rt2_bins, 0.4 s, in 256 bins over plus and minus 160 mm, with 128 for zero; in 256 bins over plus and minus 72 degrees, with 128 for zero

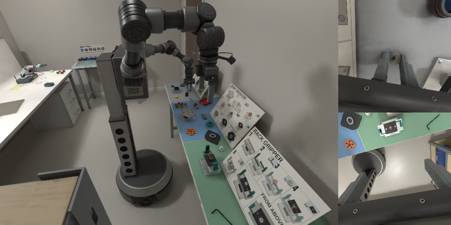R 379 -533 492, 0 0 -100, 0 -100 0, 110. L 535 451 17, 0 0 -100, -100 0 0, 20. Base. Camera 167 -1154 818, 8 83 -55, 99 -12 -4

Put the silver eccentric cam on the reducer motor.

0 128 128 128 128 128 128 0 123 108 182 128 128 138 255 128 128 128
